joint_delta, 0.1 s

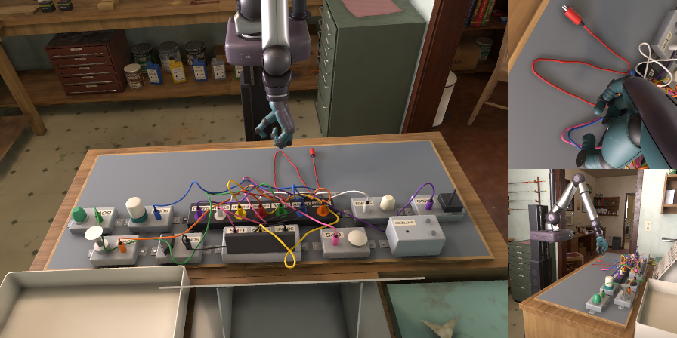R joints -15 36 -7 119 5 6 -77, 469 23 1018, 19 -60 -77, 30 79 -54, 16, tips 17 25 106, 17 68 108, 6 44 74, -10 40 66, -22 39 60. Torso joints 862. Base. Camera 1318 32 1708, -73 -5 -68, 0 100 -6

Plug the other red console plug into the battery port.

R558561599377594750443498t500501499i501495498m500500498r500499500l501501499 B500500500
